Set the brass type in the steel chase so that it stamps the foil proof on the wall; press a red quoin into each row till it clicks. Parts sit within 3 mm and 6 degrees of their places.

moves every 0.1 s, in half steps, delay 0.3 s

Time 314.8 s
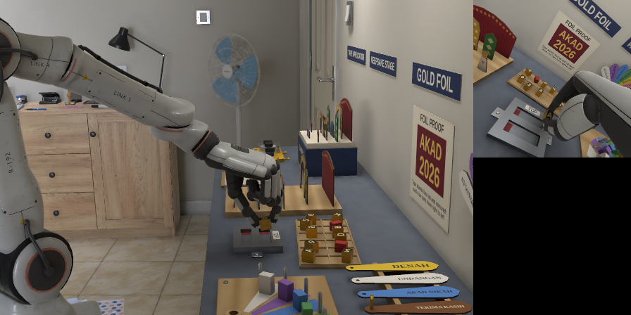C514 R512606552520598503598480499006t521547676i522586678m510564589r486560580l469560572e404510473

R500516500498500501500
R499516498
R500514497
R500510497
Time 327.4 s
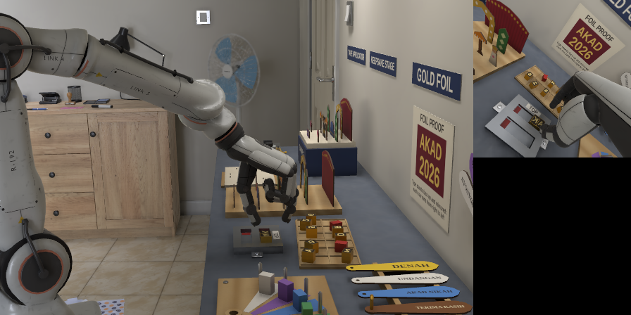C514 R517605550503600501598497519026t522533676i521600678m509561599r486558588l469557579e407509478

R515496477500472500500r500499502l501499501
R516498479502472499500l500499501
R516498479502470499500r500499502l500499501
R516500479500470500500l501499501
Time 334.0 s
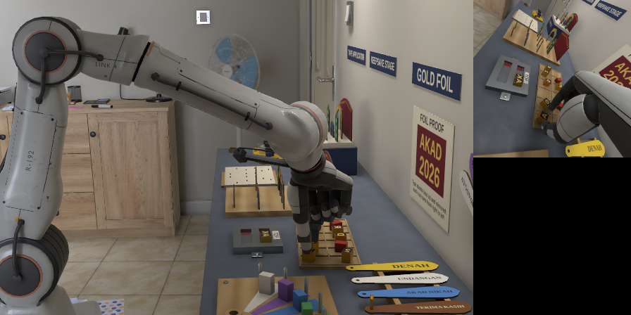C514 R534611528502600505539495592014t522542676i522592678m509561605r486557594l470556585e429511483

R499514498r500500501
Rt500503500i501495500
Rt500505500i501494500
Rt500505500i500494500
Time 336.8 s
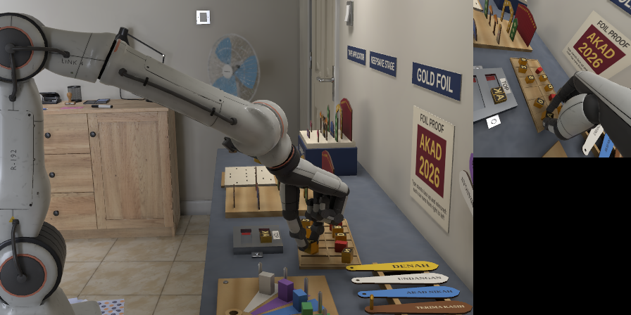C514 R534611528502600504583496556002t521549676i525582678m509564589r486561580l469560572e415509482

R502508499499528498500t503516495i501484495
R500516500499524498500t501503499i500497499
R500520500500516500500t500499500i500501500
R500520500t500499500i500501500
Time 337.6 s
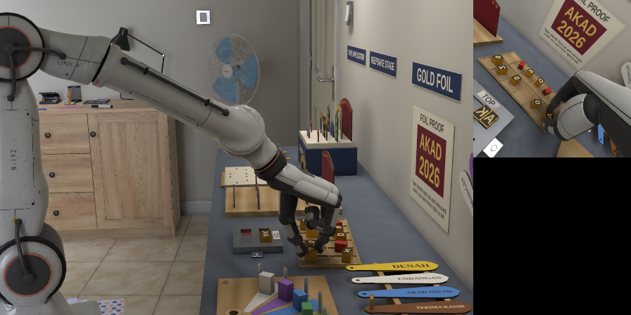C514 R535615529503600504597496523006t521547676i525584679m509564589r486561580l469560572e413509482

R499494498i498503500m500499510r500496507l501497508
R499480498i498501500m500500507r500498508l500499505
R499470498500496500500m500501506r500500505l500499503
R499472498499484498500m500500503r500501505l501500502
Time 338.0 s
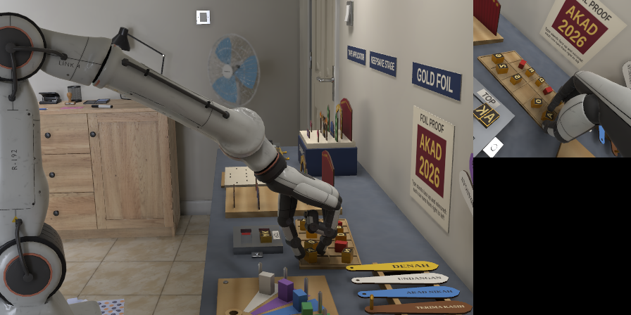C514 R535616529504600503597496523011t521543676i524589678m509563594r486559583l469557576e413509482

R502480499499474498500t501495500i499505500m500500503r500500503l501500502
R502488499500468500500t500492500i499508500m500500503r500500503l501500502
R500494500501466502500t500493500m500500503r500499502l500500503
R502496499500464500500
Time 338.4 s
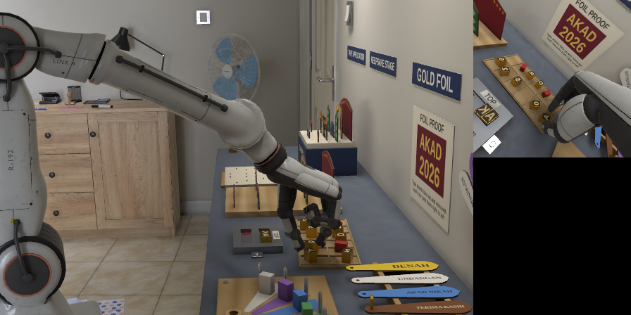C514 R535611528504600503595495530012t521543676i522590678m509563601r486558591l470556581e411509481

R502498499500460500500m500499501
R502500499500456500500
R502500499502452499500
R502500499503446500500
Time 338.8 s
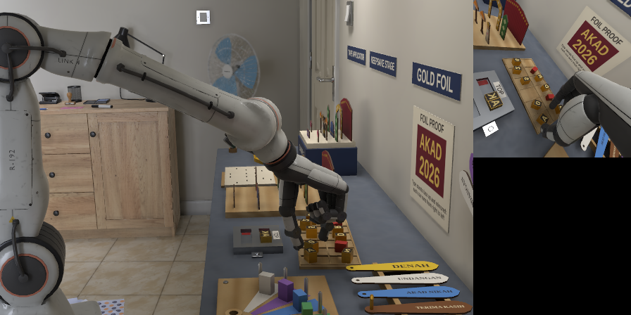C514 R535609529503600503584496554023t521535676i521598678m509562605r486557594l469556584e413509482

R502500499501438502500
R503500497501428502500
R502500499501420502500t501501500i500499500
R503500497501416502500t501502500
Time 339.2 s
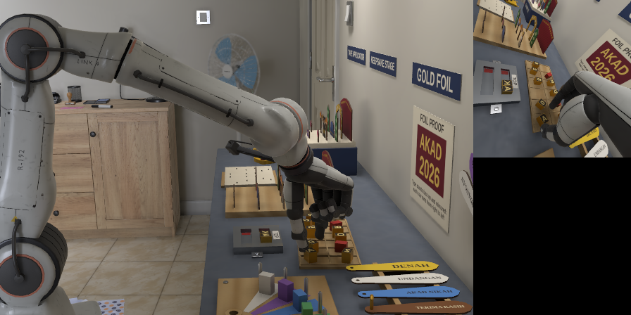C514 R535609529502600504557495582023t521535676i521598678m509562605r486557594l469556584e421510482

R502502499501416502500t501510498i501491498m500500498r500501498l501500498
R502502499500428503500t500502500i500498500m499500500r499500500l501500500
R502502499500442503500t500507499i500493499m500500499r500500499l501500499
R499502498498464504500t499496501i499503501m500500502r500500501l500500501
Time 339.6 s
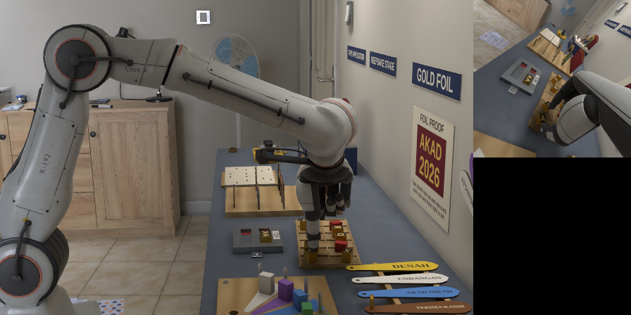C514 R536609529501600506500494600021t522537676i522597678m509562605r486557594l469556584e440514483

Rt500502500i500497500m500500501r500500499
Rt500496501i500503501r500500501
hold
R499500498500500500500t500500501i499500500
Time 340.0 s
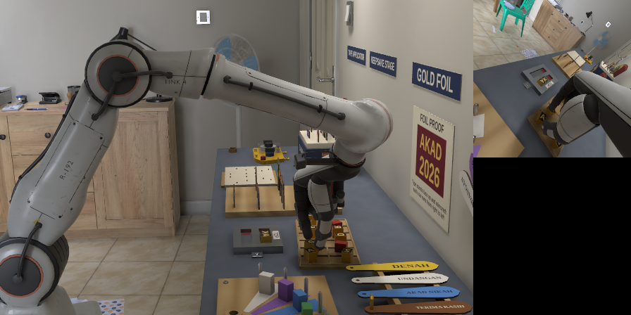C514 R536609529498600506465494593015t521541676i522593678m509561605r486557593l470556584e454521485

R495504497t500504499i500496499r500500499
R489512496500502500500t500502500i500499500r499500500
R490518498r499500500
R494520500
R497518500t500504500i500496500
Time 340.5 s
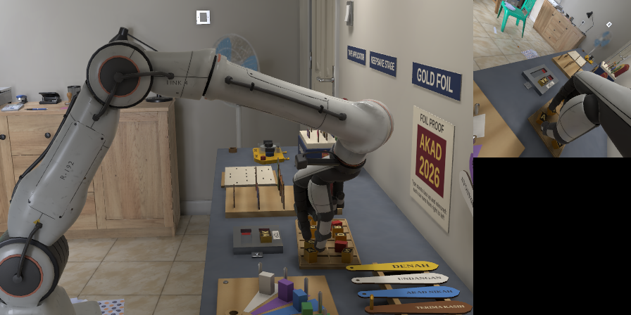C514 R536610529498600505465494593015t522541677i522592678m509562605r486557594l470556584e454521485

R497516500t500505500r501500500
R499508498t500505500i500495500
Rt500504500i500495500
Rt499500500i500499500
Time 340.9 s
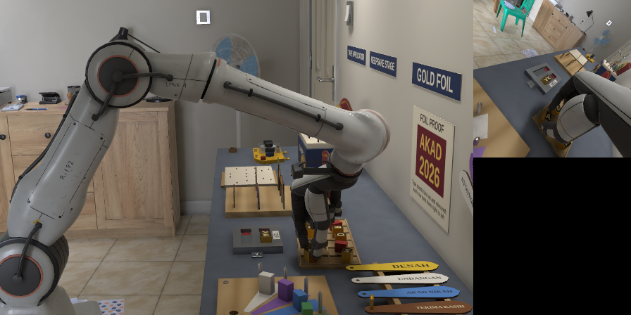C514 R535614529498600505466494594014t522542677i522592678m509561605r485557594l469556584e454521485

Rt501508497i501492497m500500499r500500499l501500499
Rt502518494i503482494m500500496r500500496l501500496
Rt503527490i504475490m500500495
R497496500m500500495r500500496l501501496
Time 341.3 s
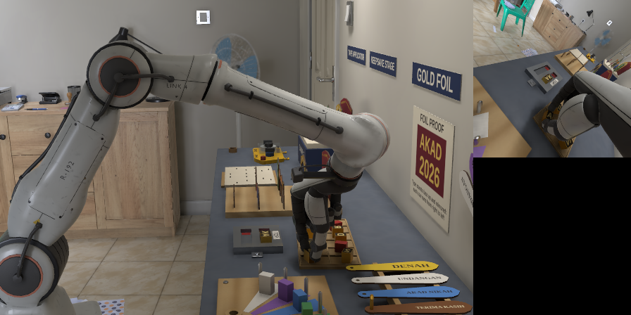C514 R535616529498600505466494594008t521545677i522588679m509562605r486557594l470556584e455521485

R499492498m500500495r500500496l501501496
R499484498m500500496r500500496
R499474498m500500496r499501496l500501497
R497468500m500500496r499501496l500501497
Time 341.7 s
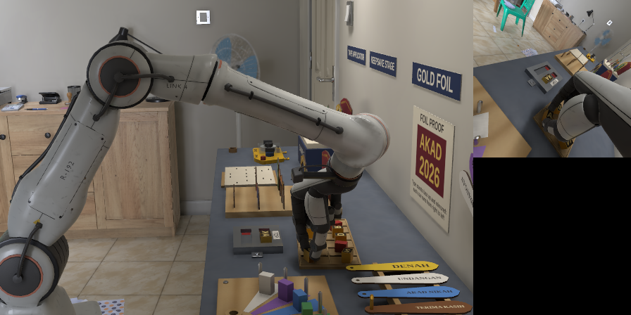C514 R535616529498600505466494594005t522547676i523586677m509562600r486557589l470556580e454521485

R497466500t503525492m500500496r500501496l500501497
R499476498m500500496r500501497l500501497
hold
R499498498i504476491m500501497r499502498l500501498
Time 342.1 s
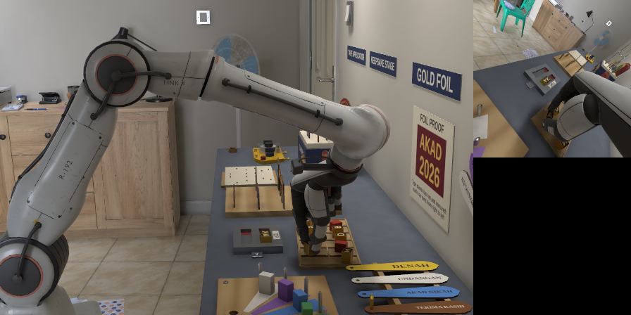C514 R535611529498600505466494594005t522548676i522586677m509562595r486557584l470558576e453520485

hold
R498496501500502500500
R499484511500508500500m500501499r500502499
R501468526500518500500
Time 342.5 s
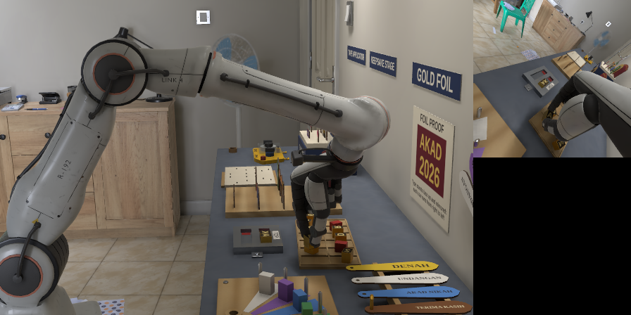C514 R535608528498600505466494594006t522547676i523586677m509563590r486559581l469559573e453520485

R499466540503536500500
R496474551504554499500
R489484552506566498500
R482488550507574496500
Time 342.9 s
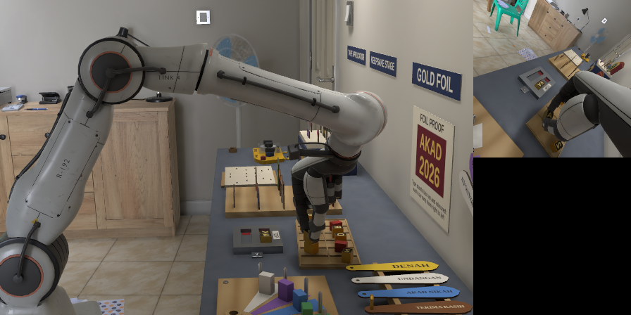C514 R535605531498600505472494596006t522547676i523586677m509564589r486561579l469559572e451519486

R478492542508574494500
R477494538508574494500
R476496531508566494500
R477496525505556493500
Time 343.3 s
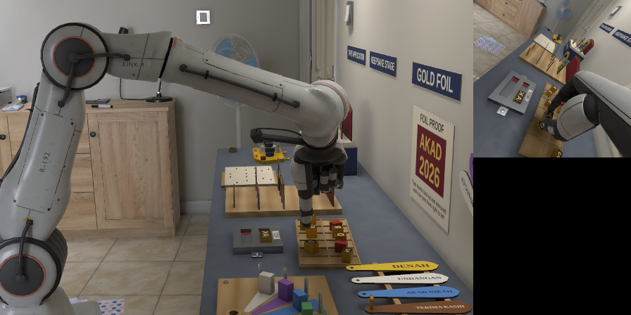C514 R534602542500600508518492598006t522547676i523586677m509564589r486561579l469559572e435513485

R480498520502546493500
R483498517500538494500
R484498516502532496500
R486496512502528496500
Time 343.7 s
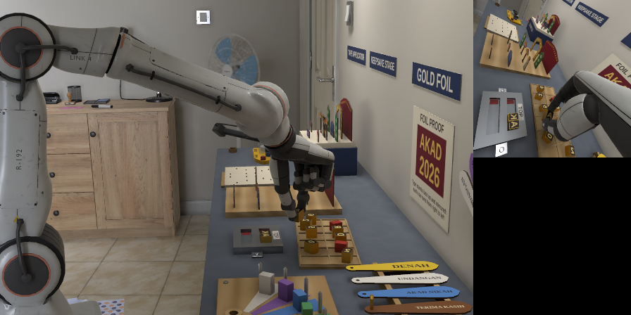C514 R529601550507599510562487578006t522547676i523586677m509564589r486561579l469559572e415509483

R488498510500524497500
R488498510500522497500
R488500510502522499500
R488498510502520499500
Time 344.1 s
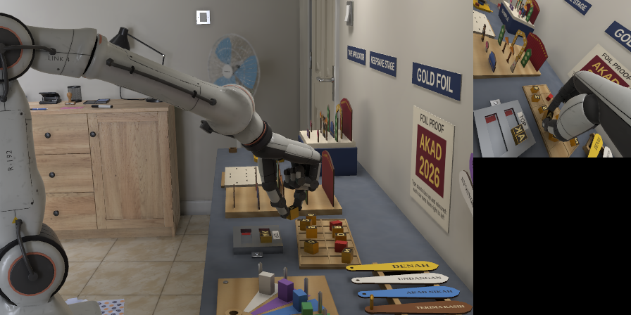C514 R527601553513599509579485559006t522547676i523586677m509564589r486561579l469559572e408509480

R486498509500522497500
R486500509500524497500
R483502511499526498500
R479504512499530498500
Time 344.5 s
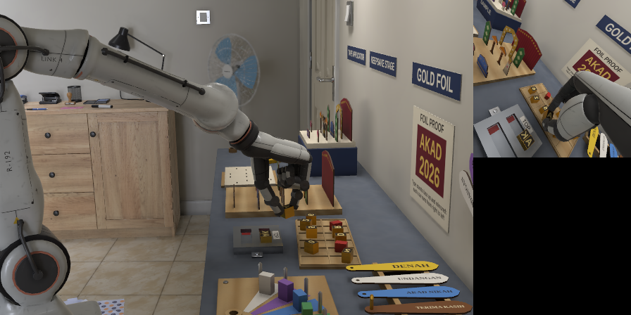C514 R524601556515599507587483546006t522547676i523586677m509564589r486561579l469559572e406509478

R472506516500536497500
R457516520500544497500
R451526520500542497500
R466540513499528498500
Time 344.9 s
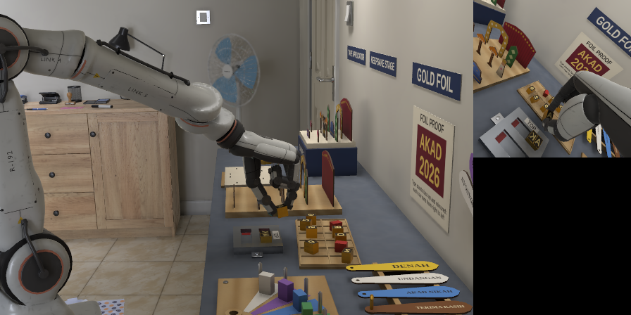C514 R521602558518598504594482527006t522547676i523586677m509564589r486561579l469559572e406509477

R487544503
R499528498498502501500
hold
hold
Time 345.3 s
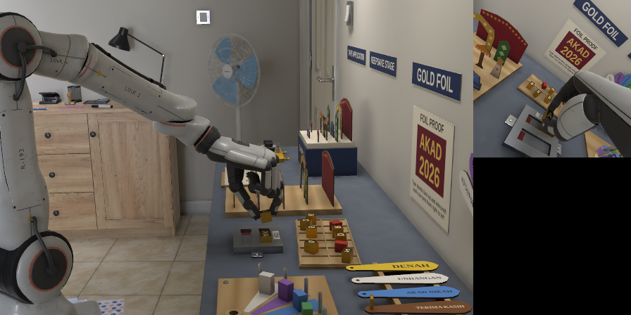C514 R513607562521598499598479501006t522547676i523586677m509564588r486561579l469559572e410509481

hold
R498506494503498503500
R498512491505498503500
R499512493
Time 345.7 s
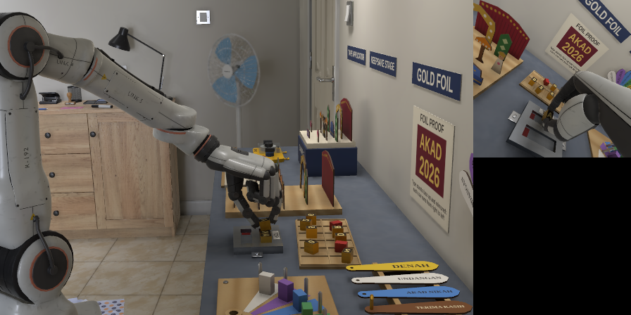C514 R512611562521598498598479500006t522547676i523586677m509564588r486561579l469559572e411509483

R500508497
R500506497
R499504498
R496502498
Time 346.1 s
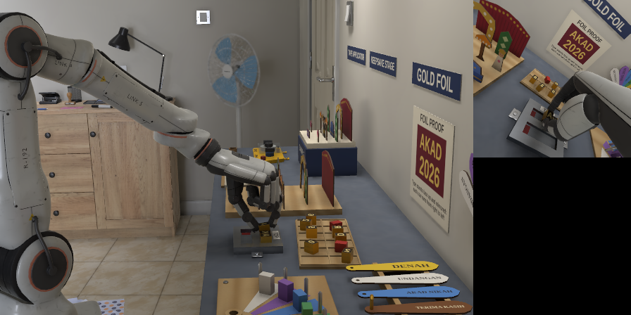C514 R512613561520598501598480500006t522547676i523586677m509564588r486561579l469559572e411509482

R493500498
R496498498500500503500t504526491
R496500498500500506500
R500502497501500510500
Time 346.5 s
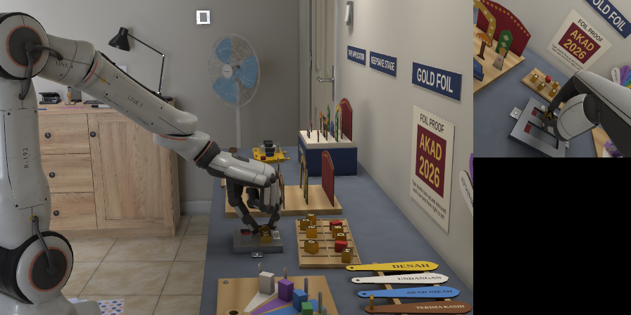C514 R512614561520598501598480500006t522547676i523586677m509564588r486561579l469559572e411509483

R503502497500500516500
R505504496499500517500
R506504495500500516500
R505502493502500512500
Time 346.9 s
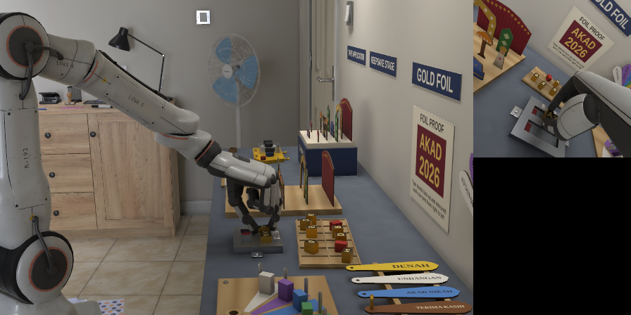C514 R512614561516599501599484500006t522549676i523587678m509564588r486561579l469559572e412509483

R505502493501500507500
hold
R500500497498500501500
hold
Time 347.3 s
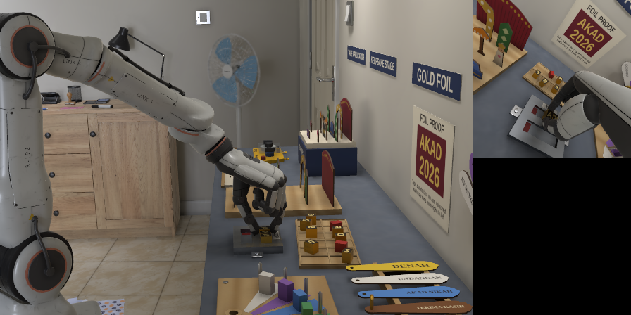C514 R512615560505600501600495500006t523549676i523587678m509564588r486561579l469559572e413509484

hold
R499500498t501518494i502480494
R500502500t501506498i501493498
Rt500499500i501500500
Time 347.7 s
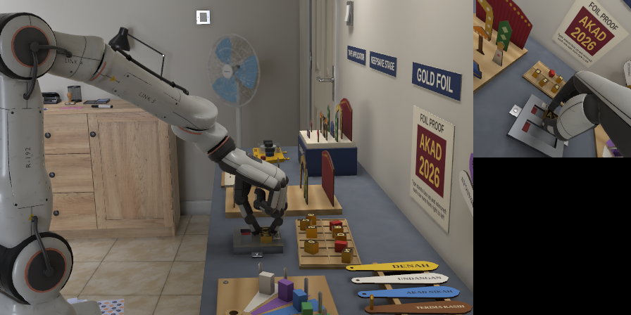C514 R513615560503600500600497500006t523548676i523587678m509564588r486561579l469559572e414509485

Rt501499500i501501500
R499498498t501498500i500501499
R500492500t501499500i500499499
R502472499t500496500i500502499
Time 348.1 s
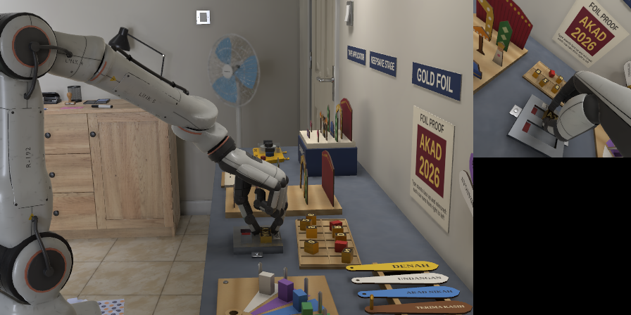C514 R513615560504600500600496500007t522548676i523589678m509564588r486561579l469559572e414509485

R512450495t499488500i499510500m500498507r500499502l500499502
R545444483502502499500t499487501i499510501m500499508r500497509l501497508
R583452472500506500500t499492501i499506501m500499508r500498506l501498505
R612470463499510498500m499500509l501498508
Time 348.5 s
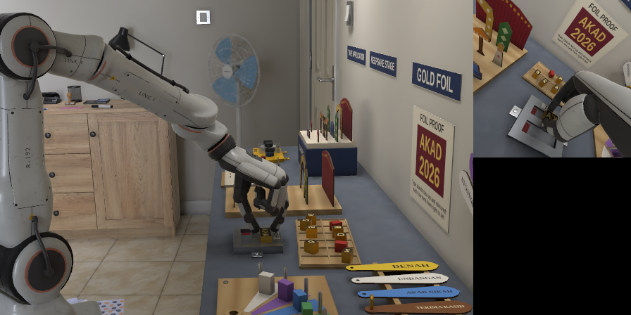C514 R513613560504600500600496500010t523545676i523590677m509564588r486561579l469559572e413509484

R621488461499512498500t499504500i499498500m499499509r500499508l501499507
R621502461500512497500t500505499i500498499r500499507
R610512462500510497500t501513498i501490498m500501500r500500503l501500500
R572526473499506496500t500501500i500496500m500501501r500500501l500500501
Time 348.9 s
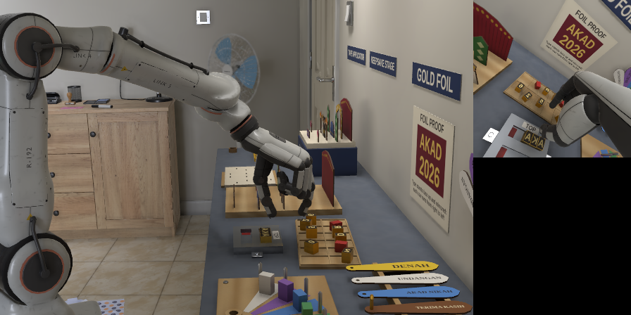C514 R528603555504600500600496496026t522533677i522600678m509562599r486558586l469556579e417510487

R538534486t500506499i500493499m500500499r500500499l500500499
R513524494t499495501i499502501m500500502r500500502l500500501
Rt500503499i500497499m500500501r499500500l500500499
Rt499496501i499502501r500500501l500500501
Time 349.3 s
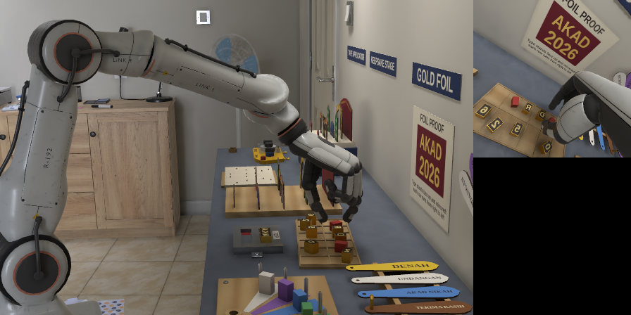C514 R551606548503600500599497490014t522543676i522594677m509562604r486558592l470556584e431513494

Rt500497501
R500500500t500499501i500501501
R500506506502498499500t500503500i500497500l501500500
R501512510502496499500t501509498i501491498m500500498r500500498l501500497
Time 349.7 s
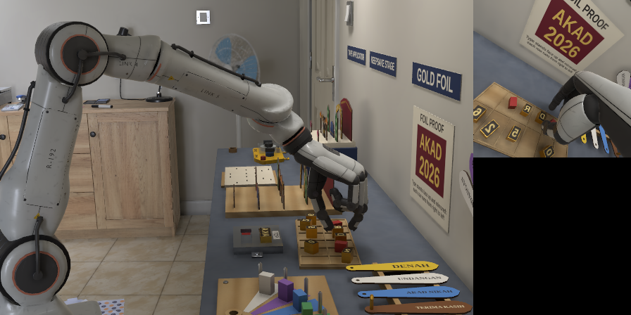C514 R553609547505600499599495489014t522542676i522593677m509562605r486557593l469556584e433513495

R502518509t499500500i500498500m500500501r499500500l501500500
R501520504t500500501i500499500r500500501
R500520500t499501501i499498501l500500501
R499514498t500504500i500496500
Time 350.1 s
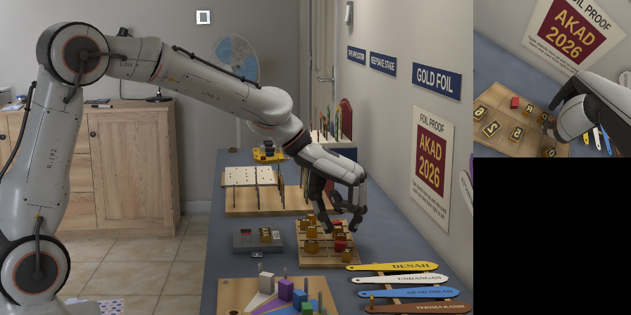C514 R553611549505600500599495491012t522543676i522591678m509562604r486557593l470556584e433513495

R499506498t500506500i500495500
Rt500501500i500499500
Rt501510497i501490497m500500498r500500498l500500499
Rt502520493i503480493m500499495r500500496l501500496
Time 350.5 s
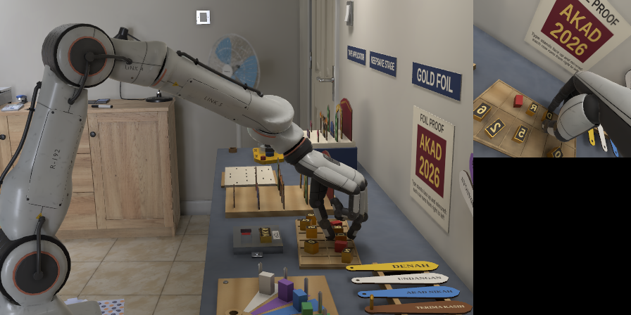C514 R553615549505600500599495491009t521545677i522589678m509561606r486557594l470556585e435514496

Rt503527490i505473490r500500496
Rm500500495r500500496l501501496
R499496498m500500495r500500496l501501496
R499490498i503473490m500500495r499500496
